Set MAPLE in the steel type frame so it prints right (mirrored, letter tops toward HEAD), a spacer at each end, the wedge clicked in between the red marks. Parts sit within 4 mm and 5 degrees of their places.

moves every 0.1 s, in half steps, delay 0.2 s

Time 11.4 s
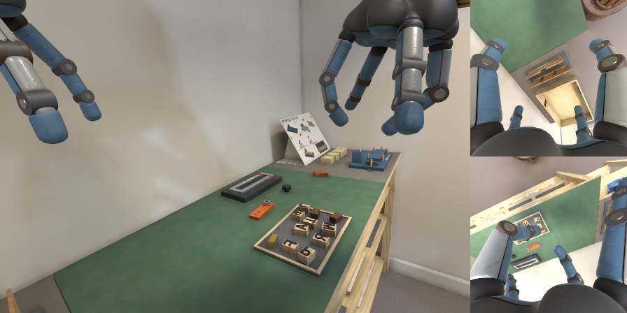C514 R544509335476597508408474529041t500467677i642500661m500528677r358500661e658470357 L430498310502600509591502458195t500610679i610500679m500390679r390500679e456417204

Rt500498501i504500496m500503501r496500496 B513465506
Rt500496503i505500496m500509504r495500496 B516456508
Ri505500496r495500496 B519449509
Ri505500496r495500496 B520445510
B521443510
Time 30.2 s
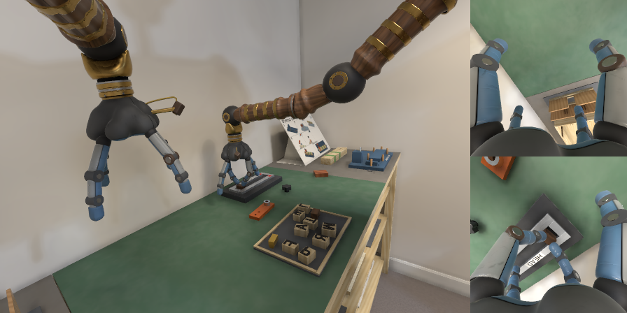C514 R493583474501600499427502569015t500480676i618500676m500515673r379500675e574493411 L441536363501600509594502466195t500610679i610500679m500390679r390500679e476455258

R505492498500498500500t500502499i499500500r502500501
R506478496501492503500t500498500i510500495m500505502r492500495
R508470491504486506500t500490503i517500491m500513505r483500490
R519474478508478512500t500486503i523500486m500517505r480500487
R527480468511472516500i518500487r481500487
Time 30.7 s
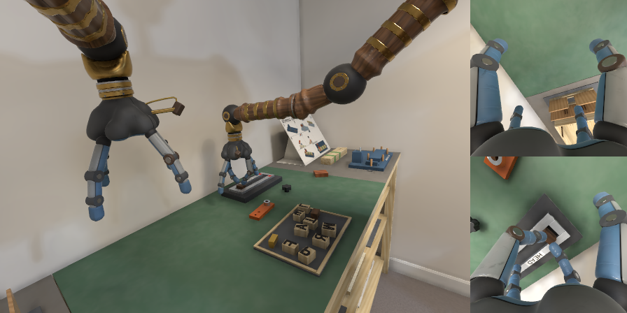C514 R493581474501600499425501567015t500481675i618500676m500515673r381500676e575495410 L440536363501600509594502466195t500610679i610500679m500390679r390500679e476455258

R533484460512468516500t500495501i514500489r487500490
R536486452517466521500m500503501r492500493e579564439
R542490449521464522500
R548492440522462520500
R552494431523458517500
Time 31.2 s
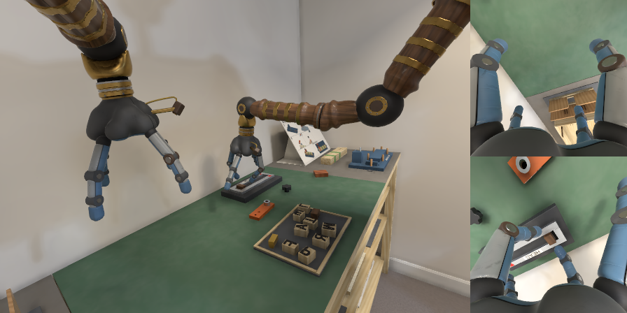C514 R500575464482598510411480540045t500467679i645500658m500532679r355500658e599516392 L441536363501600509594502466195t500610679i610500679m500390679r390500679e476455258

R559496421525454513500
R565498411526450505500
R571502402522446494500
R572506401516442483500
R571512402508440473500
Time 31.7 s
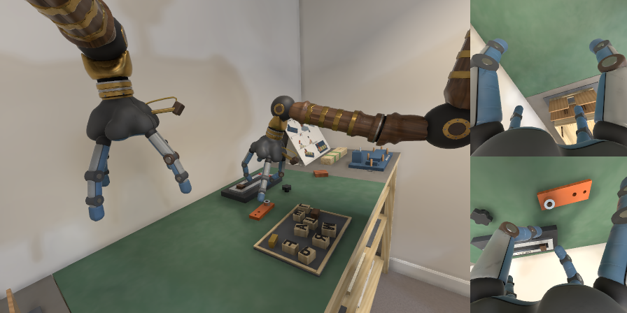C514 R513573446466592520406466499046t500467679i645500658m500533679r354500657e626525378 L441536363501600509594502466195t500610679i610500679m500390679r390500679e476455259

R569516403497440462500
R562522409491440455500
R553530423487440455500
R541536441486448463500
R525538467488464477500
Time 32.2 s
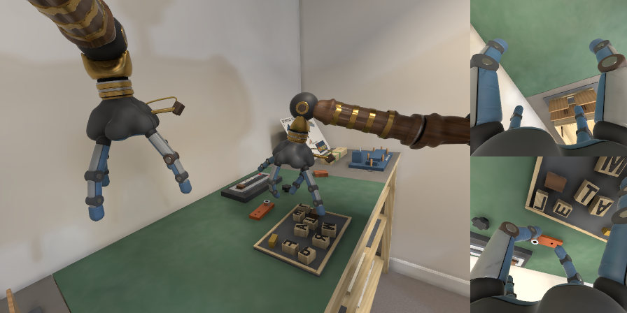C514 R533577417486599508419493441046t500467679i645500658m500533679r354500657e637527372 L441536363501600509594502466195t500610679i610500679m500390679r390500679e476455259

R513530486494480489500
R507514494
hold
hold
R502500501
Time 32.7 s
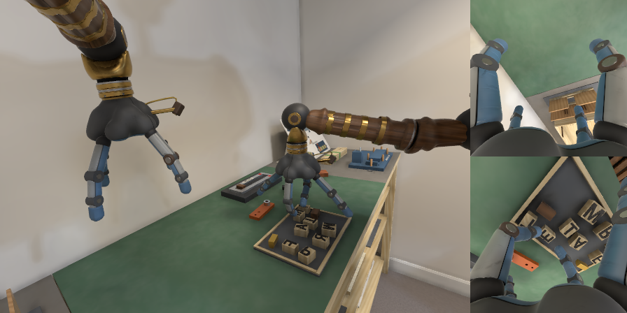C514 R538584411500600500435500424046t500467679i645500658m500533679r354500657e635526372 L440536363501600509594502466195t500610679i610500679m500390679r390500679e476455259

hold
hold
hold
R504498502
hold
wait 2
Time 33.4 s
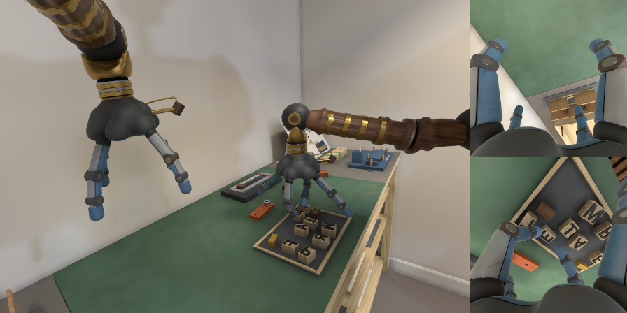C514 R538584411500600500435500424046t500467679i645500658m500533679r354500657e635526372 L441536363501600509594502466195t500610679i610500679m500390679r390500679e476455259

R502502501500498500500
R501506503500496500500
R501516503
R502522501
R502516501
hold
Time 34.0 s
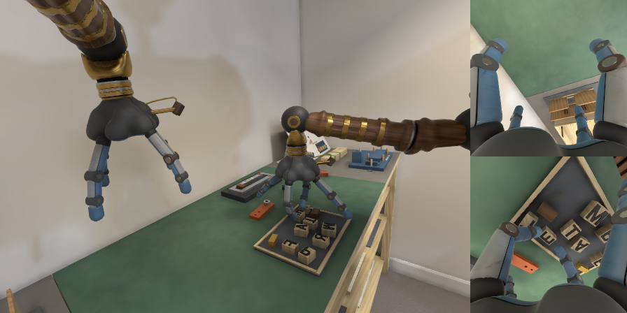C514 R538587411500600500436500423046t500467679i645500658m500533679r354500657e635526373 L440536363501600509594502466195t500610679i610500679m500390679r390500679e476455259

R501500498
hold
R500500496
hold
hold
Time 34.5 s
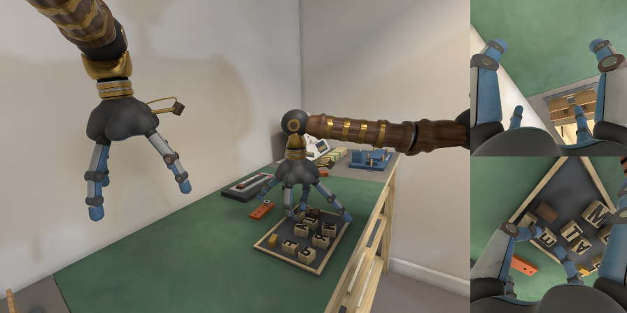C514 R538589411500600500436500423046t500467679i645500658m500533679r354500657e635526373 L441536363501600509594502466195t500610679i610500679m500390679r390500679e476455259

R505500502t500503500m500497500
R505502502t500505500m500495500
R504504502t500505500m500495500
Rt500505500m500495500
R502500501t500501500m500499500
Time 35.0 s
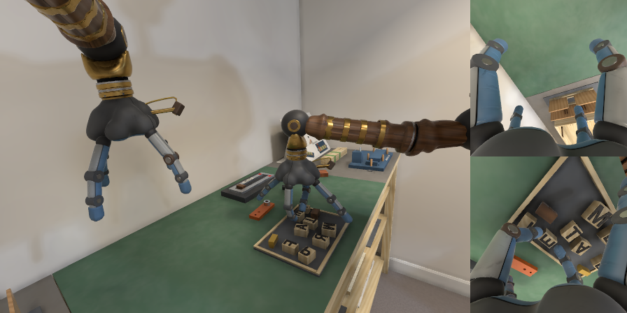C514 R538589411500600500436500423039t500471679i645500658m500530679r354500657e635526372 L441536363501600509594502466195t500610679i610500679m500390679r390500679e476455259

Rt500505498i499500501m500493497r502500502
R502494501t500510495i493500506m500485493r504500504
R502474501t500515492m500478488r507500506
R500452504501500503500i492500506r508500506
R490440524508500512500t500514493i492500506r508500506
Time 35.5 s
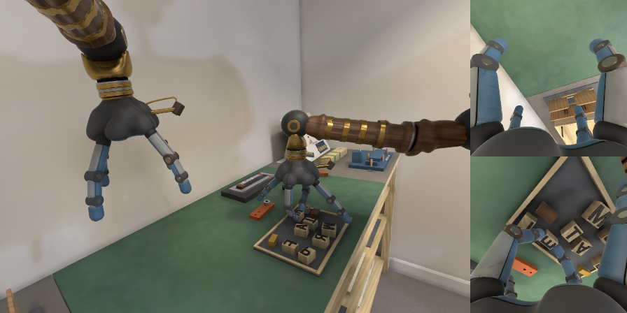C514 R538588411500600500436500423031t500475678i642500661m500525678r356500659e635526373 L440536363501600509594502466195t500610679i610500679m500390679r390500679e476455259

R477440549514500523500i492500506r508500506
R463450575518506534500i492500505r508500505
R452464595520516539500i492500505r508500505
R446478603513534541500i492500505r508500505
R442484608502554536500i492500505r508500505
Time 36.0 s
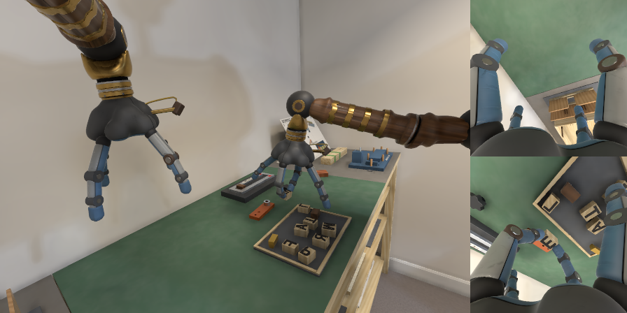C514 R528573427477596513433494426030t500475678i629500670m500525678r370500669e637527373 L441536363501600509594502466195t500610679i610500679m500390679r390500679e476455259

R441490610488568527500i492500504r509500505
R439494609478574521500r509500504
R443500600472576509500
R446504592470576500500i496500502r504500502
R450506579470574493500
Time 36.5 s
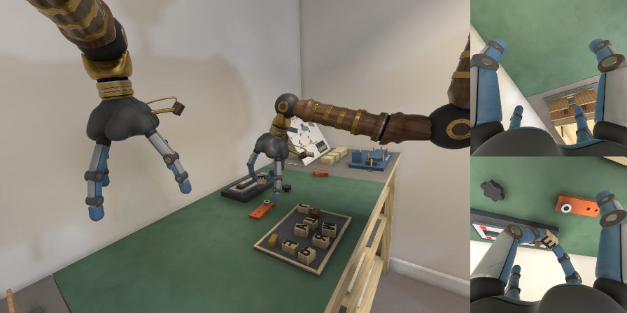C514 R513571454467592520407473473030t500475678i619500676m500525678r382500675e624525379 L440536363501600509594502466195t500610679i610500679m500390679r390500679e476455259

R457506568472570490500e393444580
R466510564473568486500e401436586
R474516559478566486500e407432573
R476522544483564488500e416432557
R486528522490544493500
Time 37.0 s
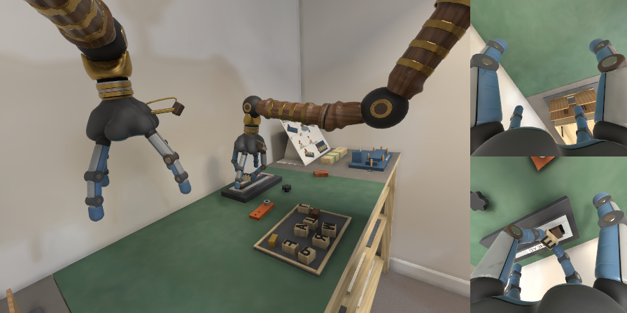C514 R500576475489599508415486551030t500475678i615500677m500525678r384500677e590508403 L440536363501600509594502466195t500610679i610500679m500390679r390500679e476455258

R496528505496520498500
R503518497
R503504497
hold
R502500501502500501500
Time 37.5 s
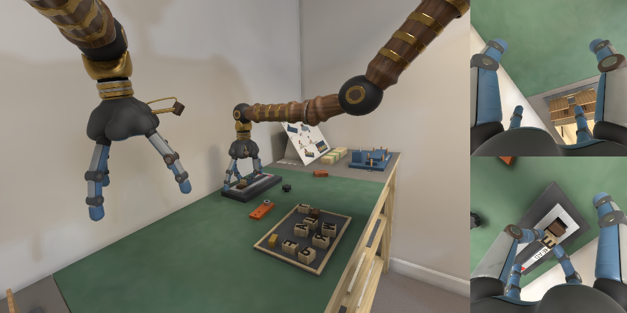C514 R499581478494600505427492568030t500475678i615500677m500525678r384500677e583503407 L441536363501600509594502466195t500610679i610500679m500390679r390500679e476455258

hold
R503498499
R503498499
R503502499
R503504499
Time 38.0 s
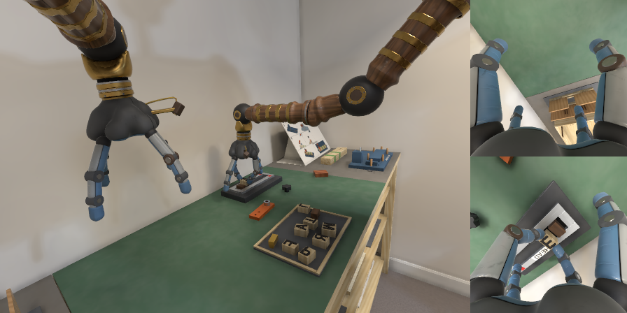C514 R498582478494600506427491568030t500475678i615500677m500525678r384500677e584503407 L440536363501600509594502466195t500610679i610500679m500390679r390500679e476455258

R503504499
R503502499
R503500497
R502502496497498497500
R497504497492498492500
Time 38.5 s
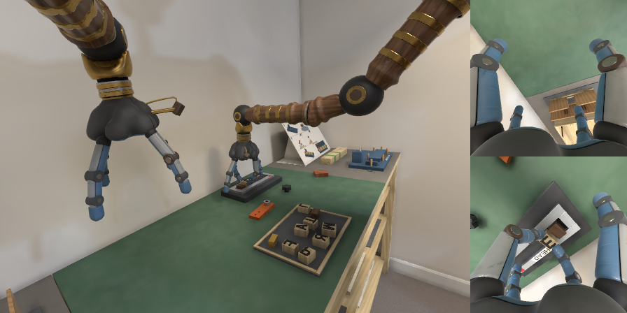C514 R498583478494600506427491568030t500475678i615500677m500525678r384500677e584503407 L440536363501600509594502466195t500610679i610500679m500390679r390500679e476455258

R493504497491500492500
R493504495494500493500
R496502494497500497500
R496498494
R497496492
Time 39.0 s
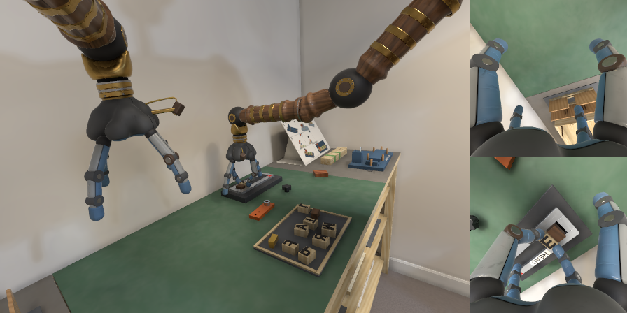C514 R497585477500600501427499568030t500475678i615500677m500525678r384500677e578497411 L440536363501600509594502466195t500610679i610500679m500390679r390500679e476455258

hold
R501498498
hold
hold
hold
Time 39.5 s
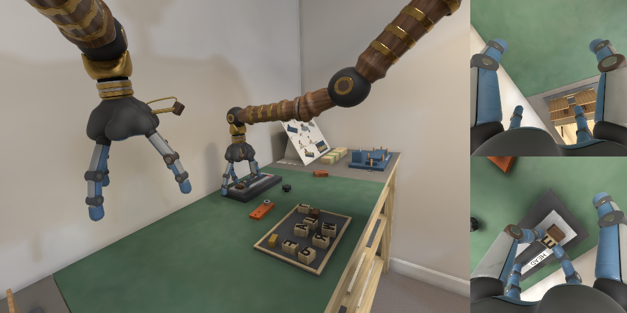C514 R496585476500600500427500568030t500475678i615500677m500525678r384500677e577496411 L441536363501600509594502466195t500610679i610500679m500390679r390500679e476455258

R504498500t500512494m500483492
R504496502t500505498m500493497
Rt500499500m500501500
Rt500499500
Rt500499499m500501499
R504496500t500498499m500502499
R504486500t500496500m500504500
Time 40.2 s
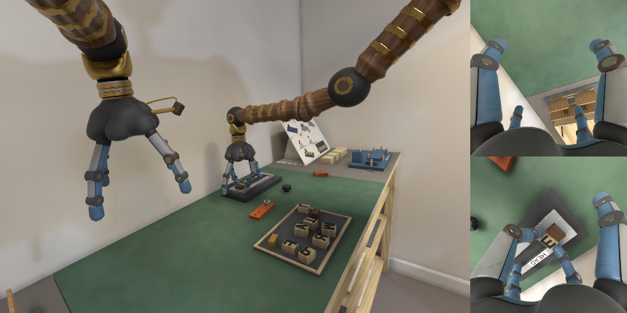C514 R496584476500600500427500568034t500473679i615500677m500527678r384500677e577496411 L441536363501600509594502466195t500610679i610500679m500390679r390500679e476455258

R505476498t500496500
R511470490506498507500i513500493m500503501r487500494
R519468482510498513500i519500490m500502501r480500489
R527474473515496522500t500499501i523500485m500502501r481500489
R533480469517496525500r486500490
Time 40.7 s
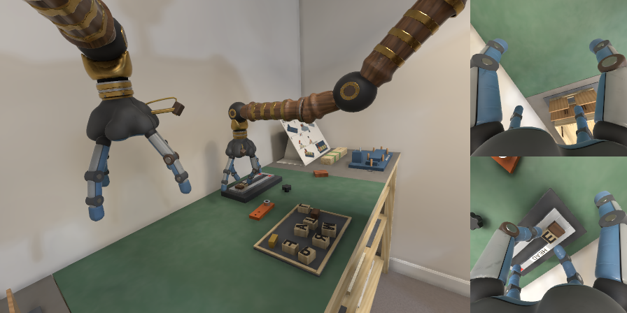C514 R498578475495600504426493567043t500468678i626500672m500531678r373500672e583503405 L440536363501600509594502466195t500610679i610500679m500390679r390500679e476455258

R539488465518496528500i506500495r489500491e585562430
R543490462520496529500i505500496m500501500r491500493
R547494457522496529500
R549496452520496529500i506500495
R557496444519494526500r499500499
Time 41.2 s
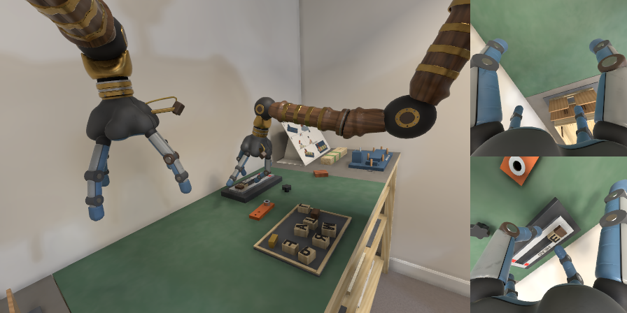C514 R506574466472594520429466561045t500468679i637500665m500532679r356500659e604518390 L441536363501600509594502466195t500610679i610500679m500390679r390500679e476455258

R564496439518494523500i505500496r499500499
R576500426513494515500i505500496
R586502413504492500500i505500496
R591508407492490479500i504500496
R590514409476490459500
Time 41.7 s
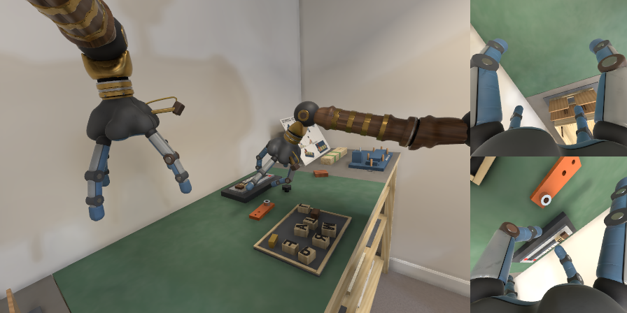C514 R525573447455584531433446550045t500468679i643500660m500533679r354500658e645527371 L441536363501600509594502466195t500610679i610500679m500390679r390500679e476455259

R580526417467492446500i503500497
R567536427461492439500i503500497
R547538448467492451500
R525536474481494470500
R513526490491498485500i503500497
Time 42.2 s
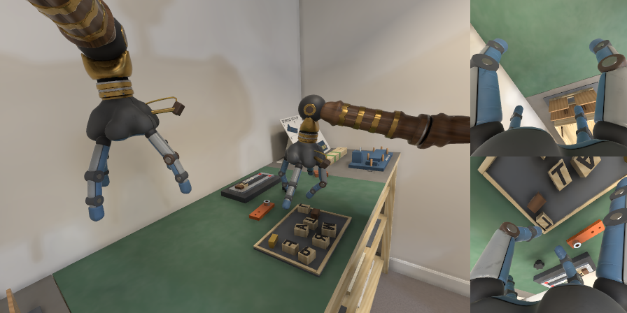C514 R546581426494600504415492552045t500468679i642500661m500533679r354500658e641527372 L440536363501600509594502466195t500610679i610500679m500390679r390500679e476455259

hold
R503500499498500499500i503500497
Ri503500497
R502500501i503500497
Ri506500495
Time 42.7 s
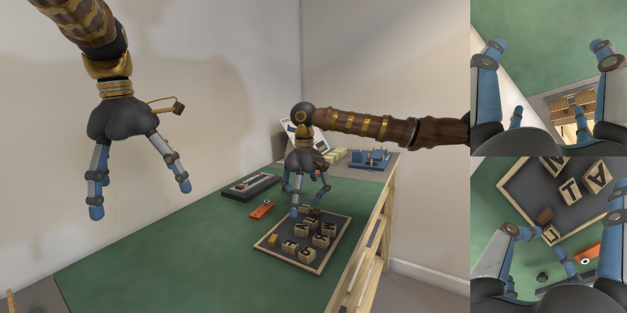C514 R547584424500600500414500551045t500468679i640500663m500533679r354500658e638526373 L441536363501600509594502466195t500610679i610500679m500390679r390500679e476455259

R502500501500498500500
R500502500500492500500i507500493
R498508499500488500500i503500497
R500516500500490500500i502500498
R503520499t500504500m500496500
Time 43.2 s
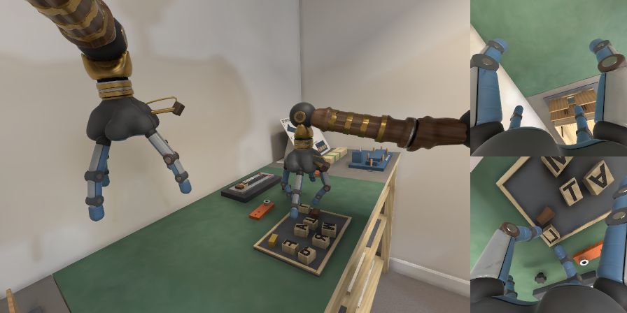C514 R547585424500600500412500548045t500468679i644500659m500533679r354500658e638526373 L441536363501600509594502466195t500610679i610500679m500390679r390500679e476455259

R503518499t500505500i503500497m500495500
R502510501t500505500m500495500
R502502501t500505500m500494500
Rt500502499m500497499
Rt500506497i502500498m500490496r503500503
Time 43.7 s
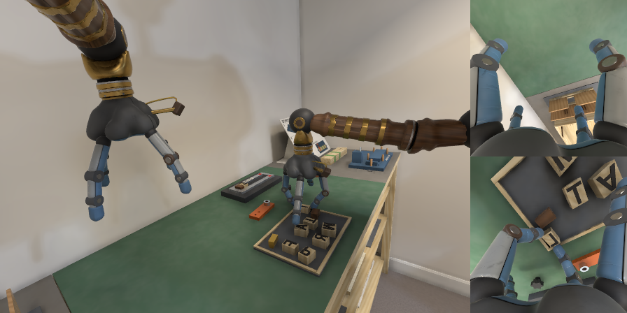C514 R547589424500600500411500545036t500473679i642500661m500528679r354500658e638526373 L441536363501600509594502466195t500610679i610500679m500390679r390500679e476455259

R503492499t500512494i498500501m500483491r507500506
R503468499t500515492i494500504m500479488
R498442504505486504500i493500505r508500506
R488424519513452515500t500515492i496500503m500479489r508500506
R477422533524424524500i499500501r508500506
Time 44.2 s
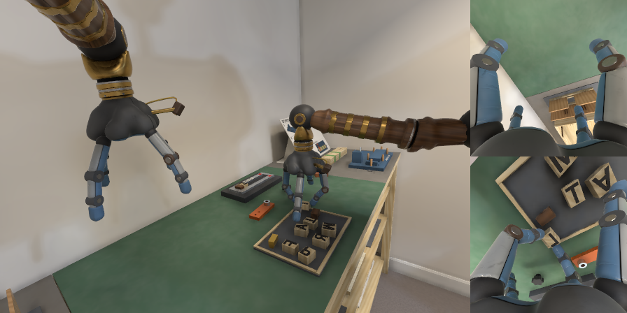C514 R547583425499600502409498541030t500475678i632500669m500525678r361500664e638527373 L440536363501600509594502466195t500610679i610500679m500390679r390500679e476455259

R467438546538414528500i501500499r508500505
R461456553547414527500i501500499m499479489r508500505
R456470560551418522500t500514493r508500505
R453478562553422514500i502500499r508500505
R450484563550424505500
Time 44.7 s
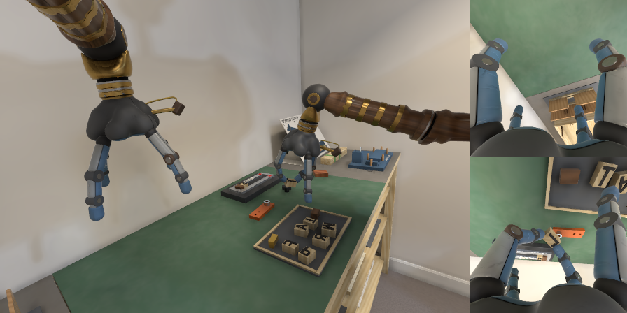C514 R536567438468592523410478462030t500475678i626500673m501525678r373500672e646527370 L441536363501600509594502466195t500610679i610500679m500390679r390500679e476455259

R450490563548428495500
R450494563544432489500
R451496562537434479500
R452498560532436472500
R452502560527436468500
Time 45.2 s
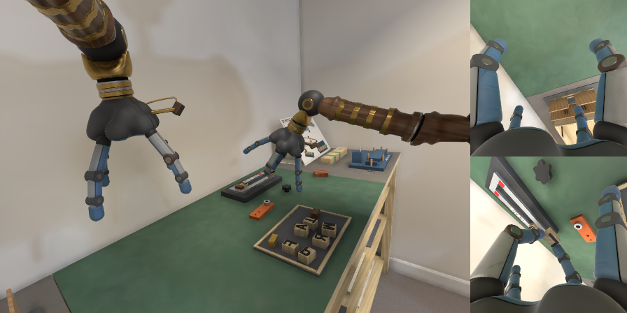C514 R521564455455584531457510410030t500475678i628500672m500525678r379500675e637526374 L441536363501600509594502466195t500610679i610500679m500390679r390500679e476455259

R453506558519436462500
R455508557512438457500
R457512553506438457500
R459518548501436457500
R464518543497438462500
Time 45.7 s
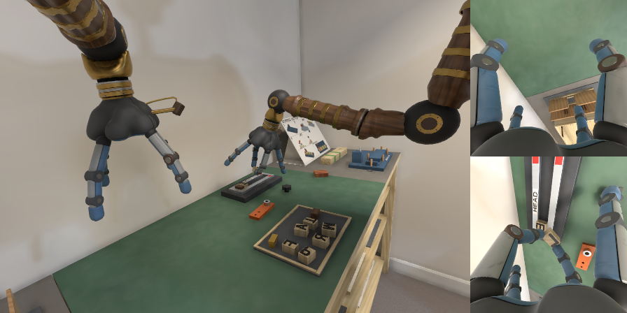C514 R509567469468592522517529406030t500475678i628500672m500525678r379500675e613522385 L440536363501600509594502466195t500610679i610500679m500390679r390500679e476455259

R478514530497456472500
R491510516497474486500
R495510507499480493500
R493510506499480493500e489480541
R492512508499480493500e501478562
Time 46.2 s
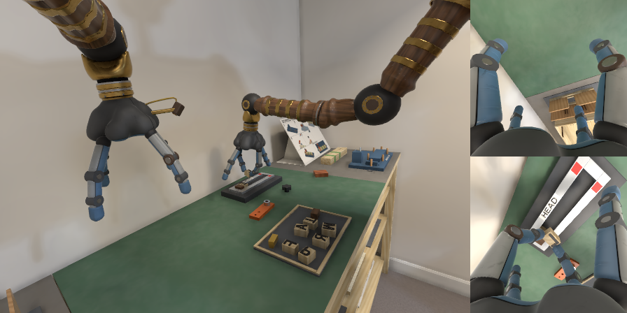C514 R502572478487599510561516423030t500475678i628500672m500525678r379500675e591509401 L440536363501600509594502466195t500610679i610500679m500390679r390500679e476455258

R493514510499480493500e508474571
R496516509499482493500e507468573
R501524507498484495500e508472562
R505534504498486499500e505478548
R504526500e501486529
